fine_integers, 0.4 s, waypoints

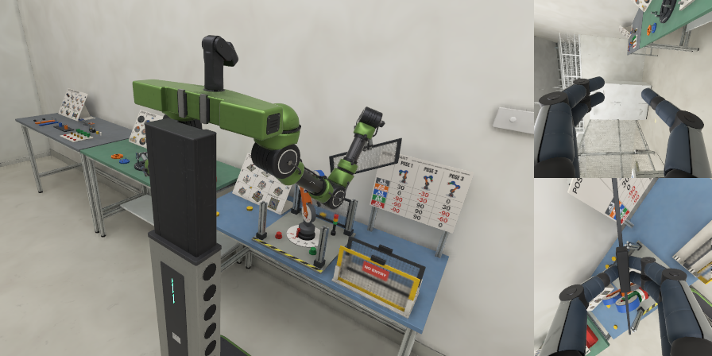R 720 -297 1378, 51 1 -86, -64 -66 -38, 7, tips 0 -12 144, 12 13 146, -12 13 146. L 181 660 1176, 22 97 -7, -2 -7 -100, 49, tips 0 34 146, 12 -33 146, -12 -32 146. Base. Camera -735 -755 1842, 75 51 -41, 59 -81 6
71980,-29727,137828,-25854,11557,-6943,716,0,-1152,14390,1152,1282,14625,-1151,1267,14630,18054,65966,117583,-16355,1841,-1679,4938,0,3396,14581,1151,-3255,14642,-1152,-3249,14644,0,0,0

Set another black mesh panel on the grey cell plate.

75488,-13803,140705,-27102,6939,-6934,0,0,1690,12693,1152,-1366,13277,-1152,-1424,13232,18055,66002,117567,-16338,1840,-1684,4924,0,3384,14536,1151,-3283,14645,-1152,-3277,14646,1,12,-1
